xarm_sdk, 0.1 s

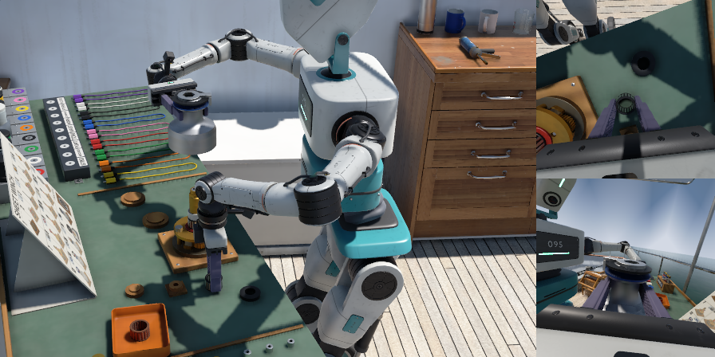R 437 -43 307, -35 94 -2, 94 35 0, 58. L 402 299 20, 0 0 -100, -9 100 0, 42. Base. Camera 460 1716 1116, -11 -86 -50, -99 12 2
right.set_servo_cartesian([436.5, -43.5, 306.8, -173.8, -88.9, 104.4])
right.set_gripper_position(386)
left.set_servo_cartesian([402.0, 299.0, 20.3, -179.9, -0.2, -175.0])
left.set_gripper_position(278)
base.move(0.0, 0.0, 0.0)

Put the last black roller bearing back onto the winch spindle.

right.set_servo_cartesian([436.0, -43.4, 309.3, -172.9, -89.2, 103.4])
right.set_gripper_position(319)
left.set_servo_cartesian([401.9, 299.0, 23.9, -179.8, -0.1, -175.0])
left.set_gripper_position(212)
base.move(-0.2, 0.0, 0.0)
